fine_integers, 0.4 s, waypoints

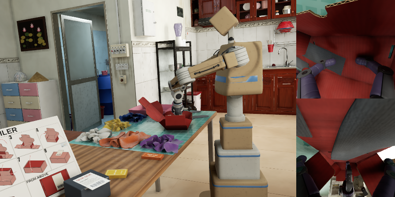R 381 -116 813, 1 74 -67, -100 1 1, 126, tips 0 -100 128, 0 101 129. L 368 -16 814, 0 -34 -94, 1 94 -34, 45, tips 0 31 131, 0 -31 131. Base. Camera 283 1731 1287, 16 -97 -16, -99 -15 -7
38130,-11619,81307,-17099,17398,7677,12610,0,-9956,12824,0,10095,12941,36802,-1555,81409,207,30892,-5440,4507,0,3111,13071,0,-3056,13080,0,0,0

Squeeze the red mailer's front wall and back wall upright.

38028,-11606,82179,-17057,17393,7624,12610,0,-8738,13608,0,7778,14356,36709,-1569,80658,241,30852,-5957,4622,0,3217,13256,0,-3031,13072,11,2,1
